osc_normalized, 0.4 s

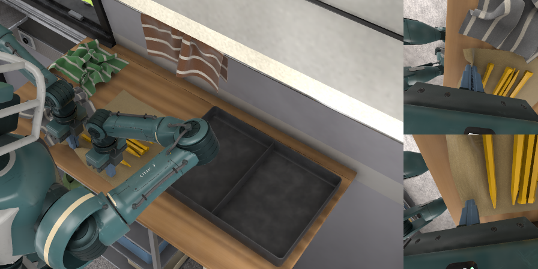R 312 -20 20, 0 1 -100, 100 -1 0, 0. L 315 126 33, 1 1 -100, 100 0 1, 2. Base. Camera -255 -763 1290, 51 38 -78, 60 -80 0

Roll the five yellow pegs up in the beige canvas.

[-0.004, 0.014, -0.004, 0.000, 0.000, 0.000, 0.29, 0.000, 0.000, 0.000, 0.000, 0.000, 0.000, 1.00, 0.000, 0.000, 0.000]
